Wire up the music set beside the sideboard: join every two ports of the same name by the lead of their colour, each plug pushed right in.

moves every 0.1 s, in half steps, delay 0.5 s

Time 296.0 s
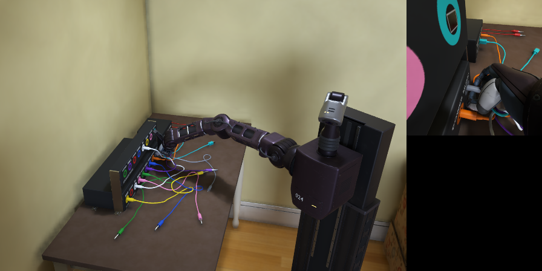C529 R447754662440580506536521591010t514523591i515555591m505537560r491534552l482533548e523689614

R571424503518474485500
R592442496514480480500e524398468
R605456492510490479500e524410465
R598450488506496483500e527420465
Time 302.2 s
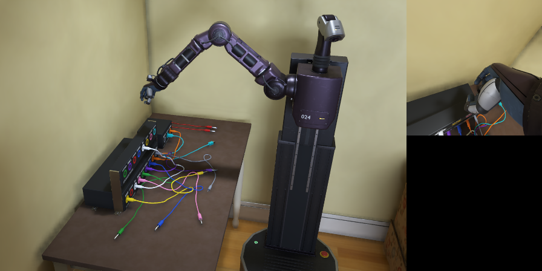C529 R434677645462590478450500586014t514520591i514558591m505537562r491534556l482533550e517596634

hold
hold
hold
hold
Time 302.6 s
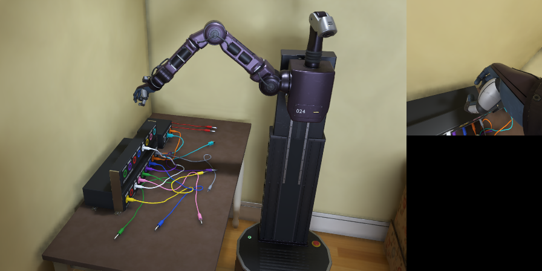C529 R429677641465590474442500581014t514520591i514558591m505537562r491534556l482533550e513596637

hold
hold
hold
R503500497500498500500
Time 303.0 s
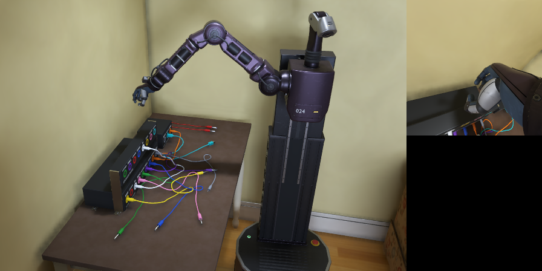C529 R429677640465590474441500581014t514520591i514558591m505537562r491534556l482533550e512596637

R501510493504486499500
R501528487510466493500
R503550477518440487500
R511570466526412483500
R529592458531388480500
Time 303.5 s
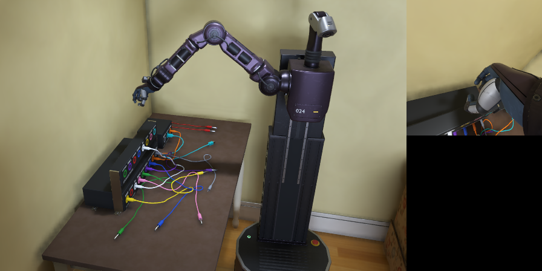C529 R429677640465590474441500581014t514520591i514558591m505537562r491534556l482533550e512596637

R553612451535366479500
R579624452533350479500e465568524
R606626457526340480500e465572515
R633622467517332480500
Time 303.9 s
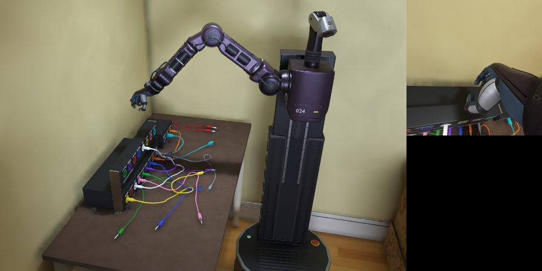C529 R429684637477594474421498562014t514520591i514558591m505537562r491534556l482533550e510599639

R649610477504334482500
R654594491494344480500
R646572505485362479500
R631554513479382479500
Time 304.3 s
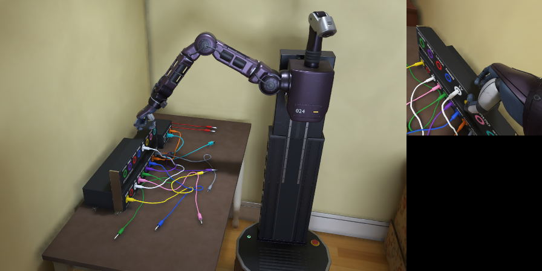C529 R441706629509599491403507475014t514520591i514558591m505537562r491534556l482533550e504609644

R603534516479410481500
R573520515483438486500
R544508510490464490500
hold
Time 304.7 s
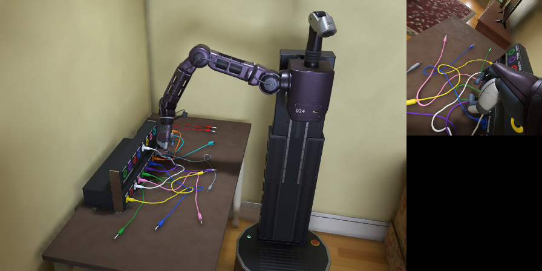C529 R469726625520597511478515404014t514520591i514558591m505537562r491534556l482533550e499623646

hold
R501500499500500500500
R501500499
hold
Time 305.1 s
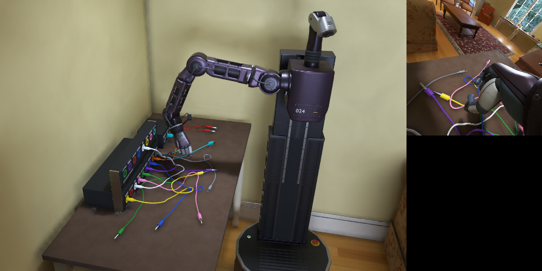C529 R487733628524596510534501406014t514520591i514558591m505537562r491534556l482533550e496632645

R501512499
R501528499
R501552499
R500566497
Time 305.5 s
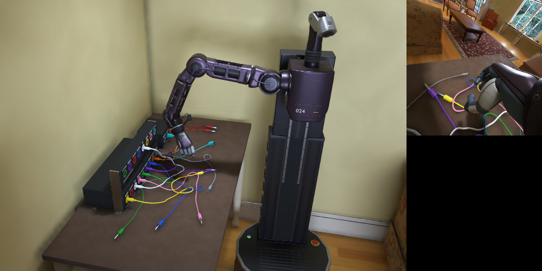C529 R489733629525596510538500407014t514520591i514558591m505537562r491534556l482533550e496633645

R501566499
R500550500
R503530500
hold
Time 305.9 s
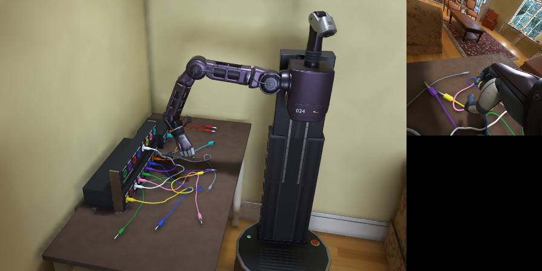C529 R489737629526596510538500407014t514520591i514558591m505537562r491534556l482533550e496635645

hold
R501498499
hold
hold
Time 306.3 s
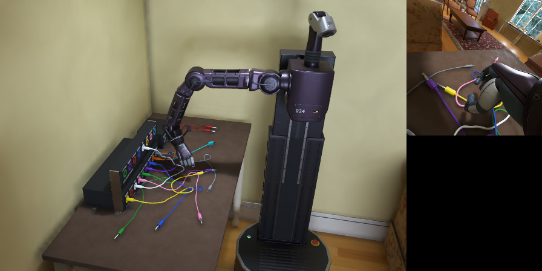C529 R488748629526596510538500407014t514520591i514558591m505537562r491534556l482533550e495647643

R518508504
R537518512
R549530519
R549538519
R535544513
R520546506
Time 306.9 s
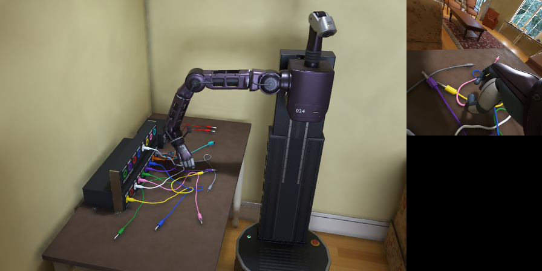C529 R488749629525596510538500407014t514520591i514558591m505537562r491534556l482533550e495648643

R506542500
R501536499
R501522499
hold
